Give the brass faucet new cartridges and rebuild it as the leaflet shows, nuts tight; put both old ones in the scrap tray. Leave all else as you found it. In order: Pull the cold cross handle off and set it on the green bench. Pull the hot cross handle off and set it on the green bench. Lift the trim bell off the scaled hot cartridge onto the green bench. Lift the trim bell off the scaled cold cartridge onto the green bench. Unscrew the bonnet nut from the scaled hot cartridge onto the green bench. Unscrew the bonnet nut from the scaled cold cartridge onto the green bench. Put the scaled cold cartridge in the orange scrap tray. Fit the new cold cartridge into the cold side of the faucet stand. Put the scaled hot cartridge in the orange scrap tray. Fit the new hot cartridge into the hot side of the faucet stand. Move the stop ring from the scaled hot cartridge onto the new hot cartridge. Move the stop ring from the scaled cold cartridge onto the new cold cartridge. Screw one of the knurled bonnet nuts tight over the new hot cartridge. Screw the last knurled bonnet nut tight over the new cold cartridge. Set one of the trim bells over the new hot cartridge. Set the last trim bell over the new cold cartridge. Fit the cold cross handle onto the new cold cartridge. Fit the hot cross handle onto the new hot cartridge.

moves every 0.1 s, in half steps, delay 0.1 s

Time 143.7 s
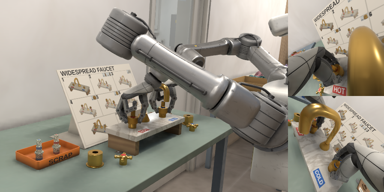C512 R524579570500600499404501526032t515526634i527574636m507575634r489547560e618509612 L494579528500600499596500473032t515474634i526427635m507426635r489455561e486503445

R499498496502618501500t500516496i498489497m500496499 L501500496501618498500t500485497
R497498495503620499500t501517496m500495499e389462435 L502500494503618499500t500485497
R499498497503614499500t501517496m500496499 L502500494503614499500t500485497
R499498497503608497500t501518496 L501500496503608499500t500486497m500510497
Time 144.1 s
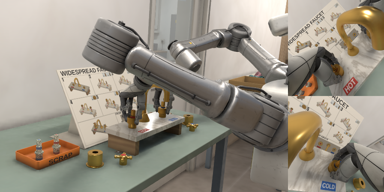C512 R524579569499600499454501589032t514525634i526573635m507574634r489547560e599501601 L494579528499600499546499411032t515473634i526426635m507425635r489453560e481512424

R499498497503582499500t500509498i499495499m500498499 L499500497503580499500t500493499i499505499m500506499
R499498497503540499500t500501500i500501500m500500499 L499500497503540497500t500501500i500501500m500501500
R503498499503488499500t500499500m500500499 L501500498501488498500i500500499m500500499
R503498499501440498500i500501500m500501500 L503502497501440498500t500501500i500500499m500499500
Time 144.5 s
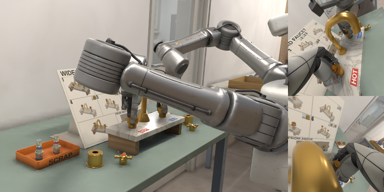C512 R524579569500600500484500599035t514524634i526575636m506576634r489547560e591501596 L494579528500600500516500401035t514475634i527424636m507424636r489453560e480518419

R504498499500408500500t500499500i500501500e571504546 L504500499500408500500t500501500i499500500
R504498499500392500500t500499500i500501500 L504498501500390500500t500502500i499500500m499500500
R504498499500386500500t500497500i500503500m500502500 L501496503499384502500t500503500i499499500m500498499
R504500501498382499500t500498500 L500496500499380502500t500502500
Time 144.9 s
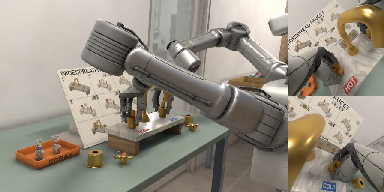C512 R524579569501600501423500564038t514523634i526576636m506577634r489547560e607503606 L494580527501600500576499435038t514476634i526422635m506423635r489453560e483508431

R504500501497384501500t501504500i499496500m500499501r500496511 L501496503499382502500t500497500i499500500m501500500r500503511
R504498501497390501500t501506500i499494500m500497501 L502496501497388503500t501495500m500499500
R501496503497400503500t501506500i499494500m500496501 L502498501497398503500e526488607
R499496502497434503500t500501500i500498500m501500500 L501498498497434503500t500499500m500501500
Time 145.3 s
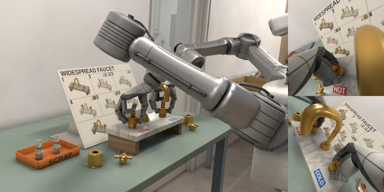C512 R524579569501600502400501492034t514525634i526574636m506576636r489543571e621515616 L494579528501600501600499508038t514475634i525422635m507421635r489456571e487503453

R500498500497476503500t501507499i499495499m500498499r500501500 L501498498497476503500t500493499i500503500m500504500r500500499
R499498496497528501500t501514497i499492498m500495498r500500497e492502499 L499498496497528501500t501487497i500506499m500507498r500500497
R502500494498570499500t502518496i499489497m500493498 L499498496500570500500t501483496i500508499m499507498r500500497
R499498496498598499500t501517496r500500497 L499498496500596500500t501484496r500500497
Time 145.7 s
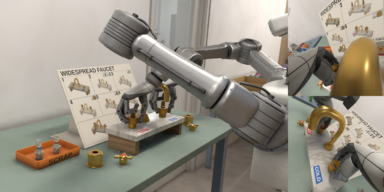C512 R524579570500600500400500503032t515527634i526574636m507575635r489543569e621516616 L494579528500600499600500496033t515473634i525424635m507425634r489456569e487503451

R499498496500612500500t501518496i498488497m500492498r500500497 L499498496502610501500t501483496i499508498m500507498r500500497
R499498496502616501500t501518496r500500497e406448447 L499498497503616499500t501483496r500500497
R499498496503618499500t501518495r500500497 L499498497503618499500t501484496r500500497
R499498497503616499500t502519495r500501497e390462431 L499498497503616499500t501483496r500499497
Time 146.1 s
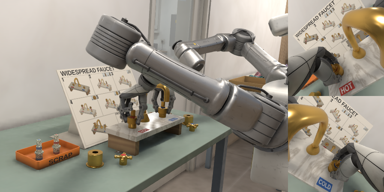C512 R524579569500600498433501574031t515526634i526574636m507574635r489543565e605506607 L494579528500600499567499426032t515473634i525425635m507425634r489456565e482510430

R499498497503610499500t502519495r500501497 L501498498503610499500t501484496r500499497
R499498497504594499500t501513497i499493498m500496498r500500499e416484441 L500496500503592499500t501489498i499505499m500505499r500500499
R501498498503552499500t500503500i500499500m500499500r500499501 L500496500505552497500t500498500i500502500m500502500r500501501
R501498498503504499500t500499500i500501500m500501500r500499502 L500498500503504497500t500501500i500499500m500500499r500501502
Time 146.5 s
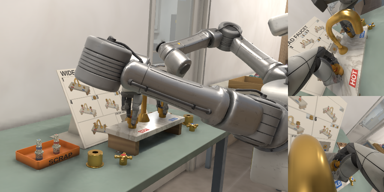C512 R524579569499600500488500599032t514525634i526574636m507574635r489544563e591502597 L494579528499600499512500401033t515473634i526424635m507424635r489456563e479519419

R501498498501452498500i500501500 L503498499501452498500m500499500
R503498499501416498500i500501500m500501500 L504498499500416500500t500501500e516440541
R504498499500396500500t500499500i500501500 L504496501499396502500t500501500i499500500m500499500
R506498500498388499500t500497500i500504500m500503500 L503496503499388502500t500502500i500499500m500499500
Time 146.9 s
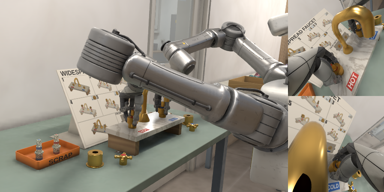C512 R524579569501600501442500582036t514524634i526575636m507576635r489543564e601503603 L494579527501600500557499418036t514474634i526422635m507422635r489456564e482510425

R504498501497384501500t499496500i500504500m500504500 L501498503499382502500
R504500501497384501500t501504500i499496500m500500499r500500507e598550555 L501498503499382502500t500499500i500501500r500500507e525462626
R504500501497388501500t501507500i500493500m500499500 L502496501497388503500t501495500i500505500m500504500
R502498501497394501500i500493499m500500501 L503496499497394503500t500499500
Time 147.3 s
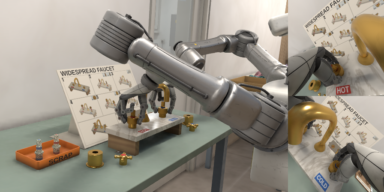C512 R524579569502600501401501514035t514525635i526575636m507578635r489543570e619511614 L494579528501600501599499485037t514475634i526423635m507423635r489457570e486503447

R499496502497424503500t500502499i500497499m500500501 L503498499497422503500i500505500m500504500
R497496503497464503500t501509498i499494498m500497499r500500499 L500500500497462501500i500499500m500504501
R501498498497514501500t501516496i498491498m500493498r500500497 L501500496497514501500t500495499i500501500m500501500
R502498494498562499500t502520495i498490497m500493497 L502498494500562500500t501488498i499504499m500504498r500500498
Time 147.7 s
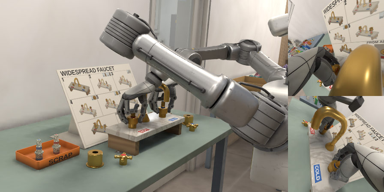C512 R524579570500600501402500481034t514525634i526574636m507576635r489543570e623518617 L494579528500600500598500519035t514476634i526425636m507426636r489456571e488503457

R501498496498594499500t502519495i498489497r500500497 L501498496500594500500t501486497i499507498m500505497r500500497
R499498497500610500500t502518496i498488497m500495498r500500497e433434455 L499498496500610500500t501486497i499508498m500507497r500500497e477518394
R499498497502618501500t501517496r500500497 L499498496500616500500t501485496i499508498r500500497
R499496497504620499500t501518496r500500497 L501498496503618499500t501483496i499508498m500508497r500500497
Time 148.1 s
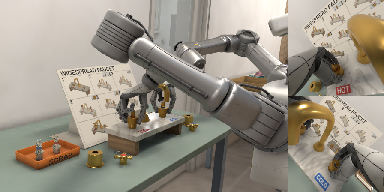C512 R524579569500600499411501545032t515527634i526574636m507575634r489543566e616508612 L494579528500600499589500454032t515473634i526425635m507425635r489456568e485504442

R499498497503616499500t502518495r500501497 L501498498503616499500t501484496i499509498r500500497
R499498497503612499500t502518495m500496499r500501497e397480435 L501498498503612499500t501484496r500499497
R501496498503600499500t501514497i499492498m500497499 L501498498503600499500t500488497i499507498m500507498r500500498
R501496498503562499500t500505500i500497500m500499500r500499501 L500496500505560497500t500496499i499502499m500502499r500500501
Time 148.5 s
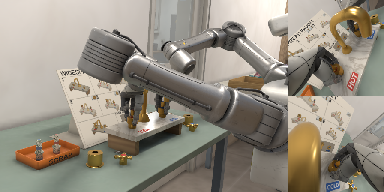C512 R524579569499600499471501596032t515526634i526573636m507574634r489544562e597501600 L494579528499600498529499404032t515473634i526425635m507425635r489456564e481514423

R501498498503516499500t500499500i500501500m500501500r500499502 L500498500503516497500t500501500i499500500m500499500
R502498501503462499500 L503498499501462498500i500499500
R504498499501422498500t500499500i500501500 L504498499500422500500t500501500m500499500
R504498499498398499500i500501500m500500499 L504496501500398500500i500499500
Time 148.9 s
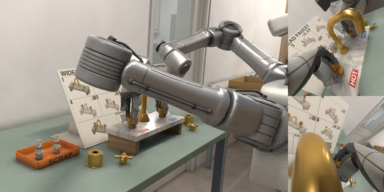C512 R524579569500600501470500595035t514524634i526575636m507576634r489543564e592501597 L494580527500600500530499404035t515474634i526422635m507423635r489456566e480517420

R506498502498390499500t500498500i500503500m500503500e596524560 L504496501500388500500t500502500i500499500m500498500
R504500501500384500500t500498500i500503500m500503500 L501496503499382502500t500502500
R504498499499384502500t500502499i499497499m500502501r500500505 L501498503499382504500t500500501i499500500m500500501r500501506
R504500501497388501500t500502500i499493500m500497501r500500507 L501498503497388503500t501496500i499504500m500504500
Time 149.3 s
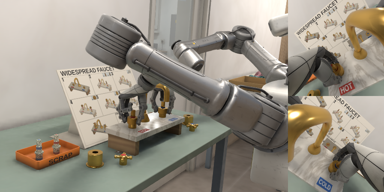C512 R524579569501600501407501537039t514523634i526577636m507579634r489543565e614508611 L494579528502600501593499463039t514476634i526421635m507421635r489457567e484505440

R501498503496392501500i500494500 L502498501497392503500t501495500i500505500m500505500r500500504
R499498502497414503500i500501500m500496500 L503498499497414503500t500499500i500505500m500506500
R499498502497454503500i500500499m500495500 L501498498497454501500i500505500m500505500
R501498498497504501500m500495500e502516507 L501498496497502501500t501495499i500501500m500501499
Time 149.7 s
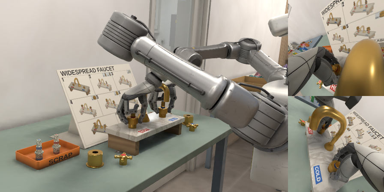C512 R524579570500600501402500480035t514523635i526575636m507574635r489543571e623518617 L494579528500600500598500520034t514476635i526426636m507426636r489457571e487504456

R502498492498552499500m500495500e484482491 L501498496500552500500t501487497i499503499m500504498r500500498
R502498492498586499500t501508498i499496499m500499499 L501498496500586500500t502481495i499506498m500506497r500500497e484502426
R501498496500604500500t501514497i499493499m500495498r500501497 L499498496500604500500t501483496i499507498m500508497r500500497
R501498498502614501500t502519495i499491498m500490496r500500497 L501498496500612500500t501482496i499508498m500508497r500500497
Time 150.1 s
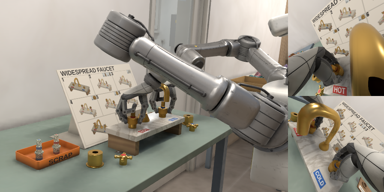C512 R524579569500600499405501530033t514526634i526575635m507575636r489544570e617511613 L494580528500600499595500469032t515474634i526426635m507426635r489457568e485505444

R499498497502618501500t501517496r500500497 L501498496501618498500t501483496r500500497
R499498497503618499500t501517496i499491498r500500497 L501498496503618499500t501483496r500500497e481550389
R501498498503614499500t501517496r500500497e392466430 L501498496503614499500t501483496m500509497r500499497
R501496498503606497500t501516496i499493498m499492497 L501498498503606499500t501485496i499508498m500508497
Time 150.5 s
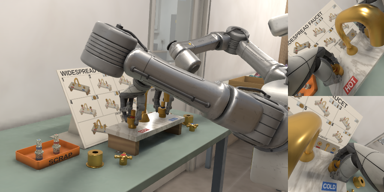C512 R524580569499600499448501586032t514525634i526573635m507574635r489544566e603506606 L494580528499600499551499414032t515473634i526425635m507425635r489457565e481511427

R501496498503574497500t500507499i499497499m500496499r500500501 L500496500503574497500t500494499i500504499m500504499r500500499e482566465
Rt500499500i500501500m501500500 L500498500503530497500t500501500i500501500m500501500r500501502
R503496499502478501500m501500500 L503498499503476499500i500499500m500499500
R503498499500432500500i500501500m500501500e547498530 L504498499501432498500t500501500
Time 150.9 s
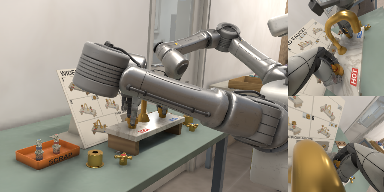C512 R524579569500600500487500599035t514524634i526574635m507575636r489544567e590503597 L494580528500600500514500401034t514475634i526424635m507424635r489457565e479521419

R504498499500404500500t500499500i500501500 L504498499500404500500i499499500m500499500
R504498499500392500500t500498500i500502500m500501500 L502496501499390502500t500502500i499499500m500499500
R504500501500386500500t500497500i500503500m500502499 L501496503499384502500t500503500i499498500m500498500
R504500501498384499500t500499500m500502499 L501498503499384502500
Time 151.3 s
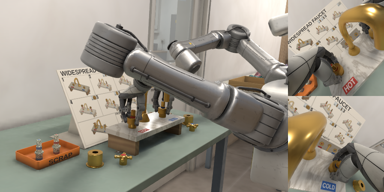C512 R524579569501600501427500568038t514523634i526576635m507577636r489544567e603504605 L494580527501600500573499432038t514476634i526422636m507422636r489457566e481511427

R504498501497386501500t501505500i499496500m500499500r500500505e588554552 L502498501497386501500t501496500i500504500m500504500r500500506e525470626
R504498501496390501500t501506500m500501500 L502498501497390503500i500505500m500506500
R501496503497406503500t501506500r500500503 L504496499497404503500t500499500i500505500
R497498501497444503500t500501500i500499500m500499500 L503498499497442501500i500506500m500506500
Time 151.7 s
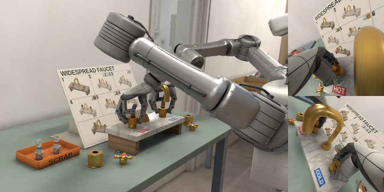C512 R524579569501600502401501489035t514525634i525575636m507578635r489544571e622517616 L494579528500600501599500511035t514476634i525425636m507426636r489457571e486504454

R497498501497478503500t500507498i500495499m500495499r500500498 L501500498497478501500t500496499i500502499m500502499
Rt501515496i499492498m499492498r500500497 Lt501488498i499504499m500505498r500500498
Rt502519496i499492498m499492498r500500497 Lt502481496i499506498m500507497r500500497
R501498496498510499500t501518496i499492498r500500497 L503500499500510500500t501486497i499505499m500506498r500500497
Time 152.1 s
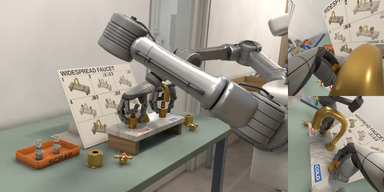C512 R524579570499600500402500479032t515526634i526574635m506574634r489544569e623520618 L494579528500600500598500520032t514474634i526426635m507426636r489457570e487505457

R501498496499544497500t501512497i499493498m500497499r500500497 L501500498500544500500t501488498r500500497
R502500494501580498500t501512497r500500497 L499498496501580498500t501488497i499506498m499508497r500500497
R500498494503604499500t501513497i499492498m500496499r500501497e442430458 L499498496501604498500t501486497i499507498r500500497
R499498496502616501500t501515497i499491498m500495499r500501497 L501500496500612500500t501484496i499508498m500509497r500500497
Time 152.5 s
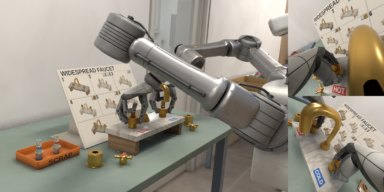C512 R524580570501600499403501526032t515526634i526575635m506574634r489544565e618510613 L494579528500600499596499473032t514474634i525426635m506426635r489457566e484506444

R499498496502620501500t501517496i499490498m500494498r500501497 L501500496502616501500t501483496r500499497e481536384
R499498497503620499500t501517496i498490498r500501497 L501500496503618499500t501483496r500499497
R499498497503614499500t501517496e391472433 L501500496501616498500t501483496r500499497
R499498497503608499500t501517496m500495499r500501499 L501500496501608498500t501484496i499509498r500499498
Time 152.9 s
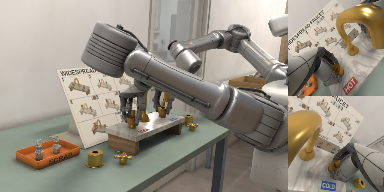C512 R524580569500600498454501589032t514526634i526574635m506573634r489546561e599502602 L494580528499600498546499411032t515473634i525425635m507426635r489456562e481514424

R499498497504582499500t500509498i500495499m500498499 L501498498503580497500t500492498i500505499m500505498r500499500
R499498497t500501500i501500500m501500500r500499501 Lt500501500i500501500m500501500r500501502
R501498498503488499500t500499500i500501500m500501500r500499501 L503498499503488497500i499500500m500499500
R502498501501440498500i500501500 L504500499501440498500t500501500i499500500
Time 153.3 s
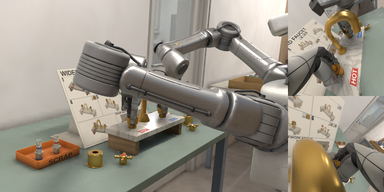C512 R524580569500600500487500599034t514525634i526575635m506575634r489545561e590502596 L494579528500600500513500401034t514474634i526424635m507425636r489456563e479520419

R503498499500408500500i500501500m500500499 L504500499500408500500t500501500i500499500
R504498501500392500500t500499500i500502500m500501500 L504498501499392502500t500502500m500500499
R504498501499386502500t500498500i500503500m500502500e602530562 L502496501499384502500t500503500i500499499m500498499e517444602
R504498501497384501500t500498500i500502500 L502496501499382502500i499498499
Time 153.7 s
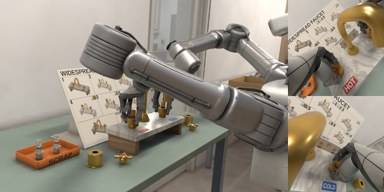C512 R524580569501600501430500571037t514523634i526577635m506577634r489545562e602503604 L494580528501600501570500428037t514476634i526422636m507423635r489456563e481512427

R504498499497384501500t501503500i500497500m501499501r500498510 L502496501497384501500t500497500i499500500m500503500r500500508
R504500501497390501500t501506500i500495500m501497501 L504498501497390501500t501495500i500498500
R501498503497400503500i500495500m500496501 L502498501497398503500m500504500r500500506e524490607
R499496502497434503500t500499500m500501500 L501498498497432503500t500501500i500499500m500505500
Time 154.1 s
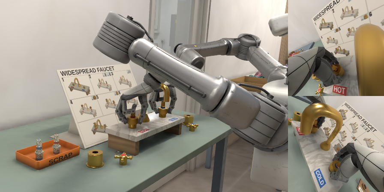C512 R524580569501600501400501500034t514525634i526575636m507576636r489543571e619513614 L494580528501600502600499500037t514475634i525421635m507425635r489456570e485505448

R497496501497476503500t500506499i499497499m500498499r500501499 L501498498497476501500t500497499i500501500m500501499
R499498496498530499500t501513497i498494498m500495498r500500497 L501498496498530499500t501489498i500504500m500504499r500500498
R502500494498572499500t502517496i498493498m500493498r500500497 L501498496498570499500t502482496i500507499m499506497r500500497
R502498494500596500500t501516496i499492498r500500497e453436464 L501498496500596500500t501482496i499507499m499508498r500500497
